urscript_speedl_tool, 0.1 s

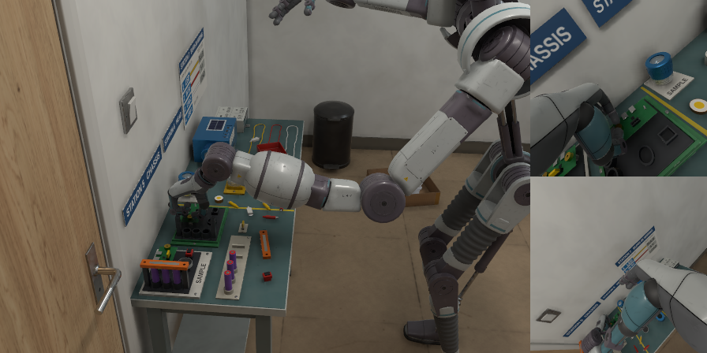R 71 434 1591, -53 51 -67, -62 30 72, 119, tips 21 -14 152, 30 130 154, 6 130 155. L -234 970 1344, 0 100 -2, 96 0 -29, 2, tips 25 -41 133, 27 -72 135, 9 -54 89. Base. Camera 1807, 0 52 85, 100 1 0

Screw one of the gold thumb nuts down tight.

speedl(in_tool([0.000, 0.000, 0.000, 0.00, 0.00, 0.00]), a=5) # right
rq_move(0) # right
set_thumb([0.000, 0.000, 0.000]) # right
set_index([0.000, 0.000, 0.000]) # right
set_middle([0.000, 0.000, 0.000]) # right
speedl(in_tool([0.004, -0.009, 0.004, -0.03, -0.02, 1.78]), a=5) # left
rq_move(255) # left
set_thumb([0.003, -0.014, -0.002]) # left
set_index([0.001, 0.013, -0.007]) # left
set_middle([0.000, 0.003, -0.012]) # left
set_base([0.000, 0.000, 0.00])
